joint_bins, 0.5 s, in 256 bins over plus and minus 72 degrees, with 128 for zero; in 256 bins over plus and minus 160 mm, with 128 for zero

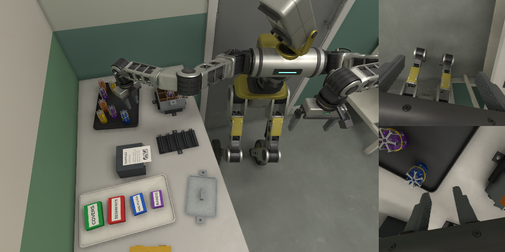R joints 111 36 89 84 71 82 11, 145 -670 118, 0 2 -100, -78 63 1, 35. L joints 127 10 -96 79 -54 97 -111, 403 -7 300, 0 0 -100, 0 -100 0, 110. Torso joints 330. Base. Camera 852 -421 934, -58 1 -81, 0 100 1

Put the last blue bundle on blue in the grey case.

126 139 129 103 128 131 145 81 128 128 128 128 128 128 128 255 128 128 128 128
